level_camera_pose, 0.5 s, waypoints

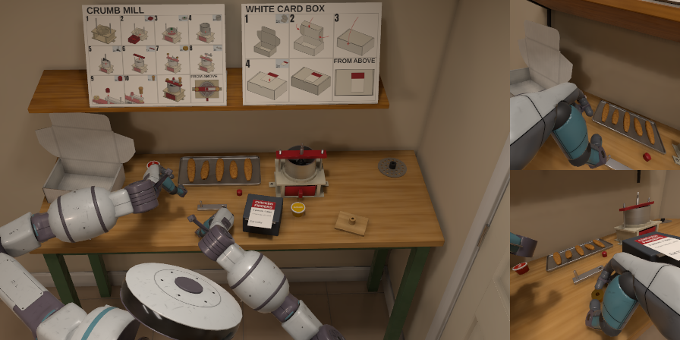R -152 1462 1262, -49 75 45, 64 -3 76, 10, tips 25 35 133, 26 78 135, 9 54 88. L -245 1329 1325, 58 70 41, 59 -1 -81, 26, tips 24 -26 134, 25 -91 136, 9 -54 92. Base. Camera 2303, 0 69 72, 100 -1 0
R462866566451575545564497576010t500500500i500500500m500500500 L439832581558570541559499419026t500500500i500500500m500500500 B500500500

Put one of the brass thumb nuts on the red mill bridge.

R462862566451575545564497576000t500503499i501496499m500500493
